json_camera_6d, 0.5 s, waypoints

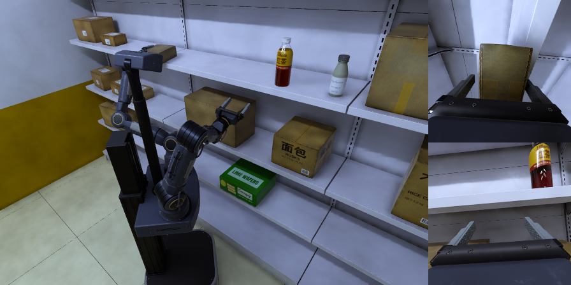R 124 -200 1288, 58 -73 35, 76 33 -56, 110. L -388 -555 1625, 45 -52 72, 5 82 56, 110. Camera 1880, -5 -83 -56
{"right": {"position": [0.124, -0.200, 1.288], "rotation": [-0.292, -0.595, -0.749, 0.758, 0.334, -0.560], "gripper": 0.110}, "left": {"position": [-0.388, -0.555, 1.625], "rotation": [0.890, 0.217, -0.401, 0.053, 0.825, 0.563], "gripper": 0.110}}

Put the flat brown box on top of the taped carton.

{"right": {"position": [0.124, -0.200, 1.288], "rotation": [-0.291, -0.595, -0.749, 0.758, 0.334, -0.560], "gripper": 0.110}, "left": {"position": [-0.388, -0.555, 1.625], "rotation": [0.890, 0.220, -0.399, 0.051, 0.822, 0.567], "gripper": 0.062}}
